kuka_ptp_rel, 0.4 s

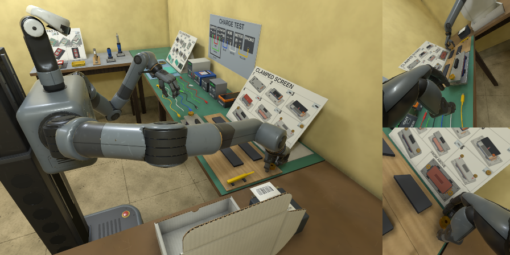R joints 90 64 -101 73 109 -35 1, 739 -306 823, 0 1 -100, 93 36 0, 40, tips 17 18 124, 26 75 125, 6 75 124, -13 40 66. L joints 18 30 17 129 70 -102 -21, 502 251 920, 18 -13 -97, -57 80 -21, 40, tips 17 -18 123, 26 -75 125, 6 -75 124, -13 -41 67. Torso joints 503. Base. Camera 228 -766 1398, 30 78 -55, 93 -36 0

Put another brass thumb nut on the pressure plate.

R: PTP_REL {A1 -0.04, A2 0.08, A3 0.00, A4 0.08, A5 -0.02, A6 0.04, A7 -0.01}
R: GRIP(32.3)
R: SET_thumb({thumb_x 0.1, thumb_y 4.9, thumb_z 0.0})
R: SET_index({index_x -0.3, index_y -5.0, index_z 0.0})
R: SET_middle({middle_x 0.0, middle_y -3.2, middle_z 0.1})
L: GRIP(40.3)
